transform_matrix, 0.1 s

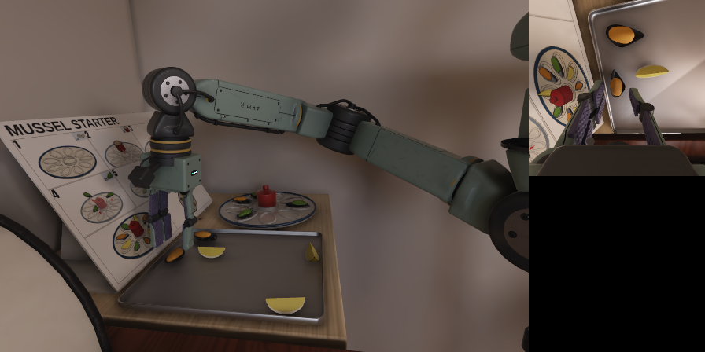R 778 -24 54, 10 -1 -99, -98 14 -11, 41. Base. Camera 527 411 270, 18 -95 -24, -98 -18 -5
matrix: -0.146 -0.984 0.104 0.778 -0.989 0.145 -0.014 -0.024 -0.001 -0.105 -0.994 0.054; gripper: 0.041
base: 0.000 0.000 0.000

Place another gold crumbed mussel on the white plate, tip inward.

matrix: -0.145 -0.984 0.104 0.778 -0.989 0.144 -0.015 -0.024 -0.001 -0.105 -0.994 0.054
